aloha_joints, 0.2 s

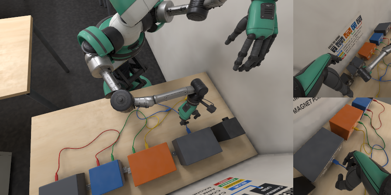R joints 97 22 -73 80 -124 108 -9, 659 -100 842, 51 25 -83, -30 -85 -44, 18, tips 17 23 106, 17 69 108, 6 43 74, -10 40 66, -22 39 60. L joints 131 5 -46 45 81 -97 -6, 595 -11 1219, 4 -7 -100, -61 79 -8, 96, tips 15 12 123, 21 -106 124, 4 -106 125, -13 -107 122, -28 -104 102. Torso joints 125. Base. Camera 581 -434 1516, -25 36 -90, 75 66 6
[2.287, 0.083, -0.809, 0.783, 1.414, -1.701, -0.099, 1.00, 0.015, 0.012, 0.123, 0.021, -0.106, 0.124, 0.004, -0.106, 0.125, -0.013, -0.107, 0.122, -0.028, -0.104, 0.102, 1.689, 0.375, -1.270, 1.388, -2.173, 1.885, -0.152, 0.19, 0.017, 0.023, 0.106, 0.017, 0.069, 0.108, 0.006, 0.043, 0.074, -0.010, 0.040, 0.066, -0.022, 0.039, 0.060, 0.125, 0.000, 0.000, 0.000]

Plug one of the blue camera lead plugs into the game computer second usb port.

[2.276, 0.088, -0.810, 0.794, 1.414, -1.698, -0.096, 1.00, 0.015, 0.012, 0.123, 0.021, -0.106, 0.124, 0.004, -0.106, 0.125, -0.013, -0.107, 0.122, -0.028, -0.104, 0.102, 1.796, 0.216, -1.528, 1.189, -2.137, 1.959, -0.068, 0.18, 0.017, 0.024, 0.106, 0.017, 0.068, 0.108, 0.006, 0.043, 0.074, -0.010, 0.040, 0.066, -0.021, 0.039, 0.060, 0.127, 0.000, 0.000, 0.000]
